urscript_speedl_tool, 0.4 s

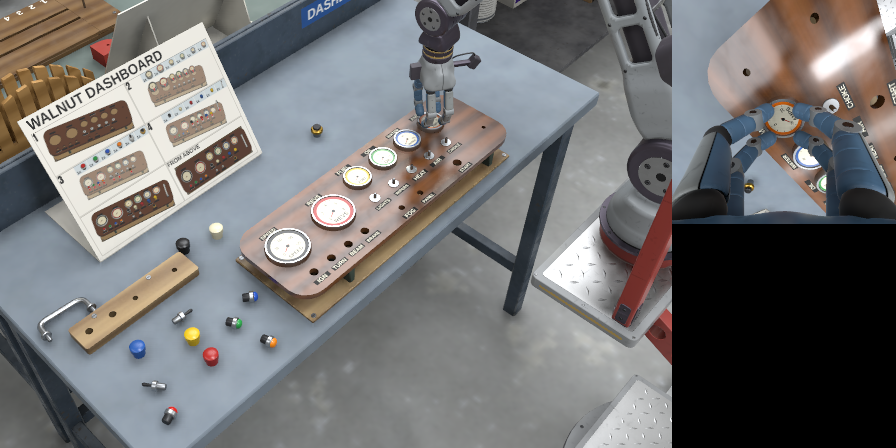R 196 1089 1289, 1 100 0, 23 0 -97, 19, tips 19 -18 146, 18 17 147, -18 19 146, -18 -18 146. Base. Camera 1184, 0 74 67, 100 0 0

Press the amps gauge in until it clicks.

speedl(in_tool([0.000, -0.002, 0.005, 0.00, 0.00, 0.00]), a=5)
rq_move(236)
set_thumb([-0.002, -0.001, 0.000])
set_index([0.000, -0.006, 0.000])
set_middle([0.000, -0.011, 0.000])
set_ring([0.000, 0.007, 0.000])
set_base([0.000, 0.000, 0.000])
